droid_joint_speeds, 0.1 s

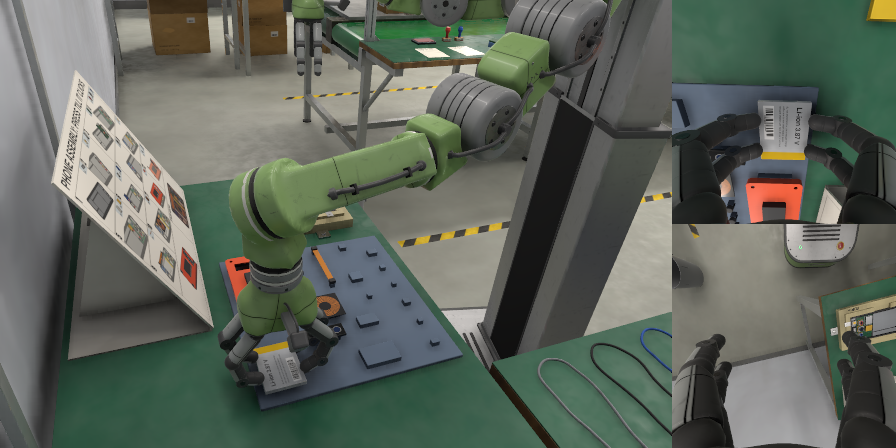R joints 6 -23 95 46 106 163 10, 472 -240 213, 0 0 -100, 0 100 0, 126, tips 18 -74 147, 18 74 147, -18 74 147, -18 -74 147. L joints 30 35 10 45 144 110 -52, 555 473 11, 0 0 -100, 97 24 0, 46, tips 18 32 131, 18 -31 131, -18 -31 131, -18 31 131. Torso joints 747. Camera 558 938 537, -12 -83 -54, -99 12 5

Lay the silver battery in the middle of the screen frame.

[0.00, -0.01, 0.00, 0.01, 0.00, 0.00, 0.00, 0.00, 0.000, 0.000, 0.000, 0.000, 0.000, 0.000, 0.000, 0.000, 0.000, 0.000, 0.000, 0.000, -0.03, -0.11, 0.16, 0.12, -0.13, 0.25, -0.10, 0.75, 0.000, 0.000, 0.000, 0.000, 0.000, 0.000, 0.000, 0.000, 0.000, 0.000, 0.000, 0.000, 0.000]
